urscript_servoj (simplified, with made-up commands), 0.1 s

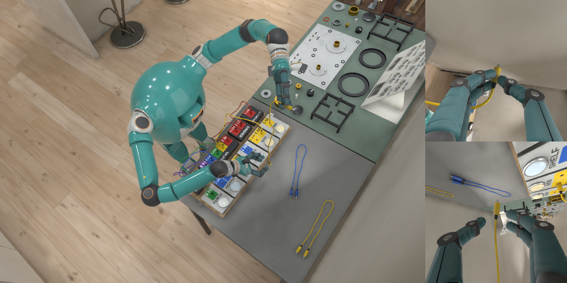R joints 82 60 -53 104 84 -43 -89, 583 -24 153, 42 72 -55, -87 50 -1, 35, tips 0 -27 146, 12 25 147, -12 25 147. L joints 145 52 -83 53 -47 44 -13, 645 9 632, 64 -75 -18, 12 -13 98, 2, tips 0 11 145, 12 -8 146, -12 -10 147. Torso joints 442. Base. Camera 916 -516 1475, -39 30 -87, 77 62 -13
right: servoj([1.4397, 1.0446, -0.9190, 1.8221, 1.4685, -0.7457, -1.5614])
right: rq_move(185)
right: set_thumb([0.000, -0.027, 0.146])
right: set_index([0.012, 0.025, 0.147])
right: set_middle([-0.012, 0.025, 0.147])
left: servoj([2.5377, 0.9133, -1.4531, 0.9189, -0.8245, 0.7654, -0.2230])
left: rq_move(250)
left: set_thumb([0.000, 0.011, 0.145])
left: set_index([0.012, -0.008, 0.146])
left: set_middle([-0.012, -0.010, 0.147])
set_torso([0.442])
set_base([0.000, 0.000, 0.0000])

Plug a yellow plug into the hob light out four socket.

right: rq_move(183)
right: set_middle([-0.012, 0.026, 0.147])
left: rq_move(255)
left: set_thumb([0.000, -0.004, 0.138])
left: set_index([0.012, 0.002, 0.141])
left: set_middle([-0.012, 0.006, 0.140])
